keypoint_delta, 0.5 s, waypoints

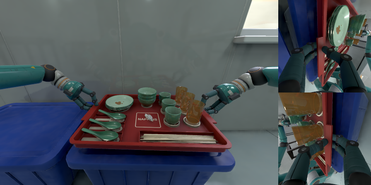R 276 246 410, -79 61 2, 61 79 -2, 0, tips 0 1 142, 12 18 147, -12 18 147. L -205 247 438, 78 63 -2, 63 -78 -3, 1, tips 0 1 142, 12 -17 147, -12 -17 146. Base. Head 0 23. Camera 578, 0 39 92, 100 0 0

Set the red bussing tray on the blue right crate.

R501525500505506500499498500t500513492i500470483m500469482 L499524499495508502501500502t500486493i500533480m500530483
